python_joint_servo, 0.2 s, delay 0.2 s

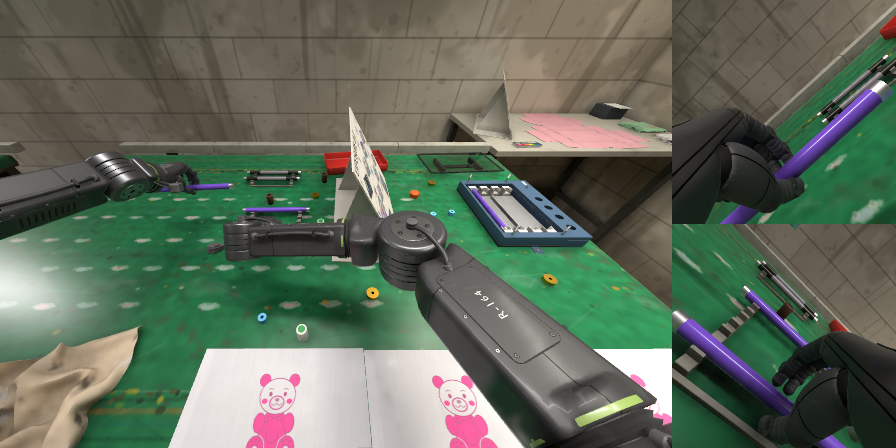R joints 84 -13 -98 69 34 -78 92, 564 188 22, 25 0 -97, 97 2 25, 27, tips 12 19 104, 20 59 105, 5 60 105, -9 34 56, -18 33 50. L joints 116 64 -124 90 60 -29 49, 655 392 130, 37 0 -93, -93 -2 -37, 9, tips 14 -31 104, 18 -53 104, 3 -53 103, -8 -34 56, -18 -33 50. Torso joints 592. Base. Head 0 42. Camera 138 3 469, 74 0 -67, 0 -100 0
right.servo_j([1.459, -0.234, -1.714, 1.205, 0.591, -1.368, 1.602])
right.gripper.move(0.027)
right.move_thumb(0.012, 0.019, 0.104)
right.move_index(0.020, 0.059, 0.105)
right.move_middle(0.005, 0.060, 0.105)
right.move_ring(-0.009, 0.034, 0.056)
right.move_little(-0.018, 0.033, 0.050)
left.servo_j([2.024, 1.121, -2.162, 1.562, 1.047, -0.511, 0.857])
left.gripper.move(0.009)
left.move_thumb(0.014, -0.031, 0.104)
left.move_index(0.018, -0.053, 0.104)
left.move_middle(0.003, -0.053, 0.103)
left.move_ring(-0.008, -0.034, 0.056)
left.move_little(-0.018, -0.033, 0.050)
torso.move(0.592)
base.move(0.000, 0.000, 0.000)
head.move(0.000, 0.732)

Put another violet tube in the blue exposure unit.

right.gripper.move(0.000)
right.move_thumb(0.016, 0.044, 0.099)
right.move_index(0.018, 0.045, 0.102)
right.move_middle(0.004, 0.046, 0.100)
left.gripper.move(0.000)
left.move_thumb(0.015, -0.049, 0.096)
left.move_index(0.018, -0.044, 0.101)
left.move_middle(0.004, -0.045, 0.099)
left.move_ring(-0.008, -0.034, 0.055)
left.move_little(-0.017, -0.032, 0.050)
head.move(-0.002, 0.732)
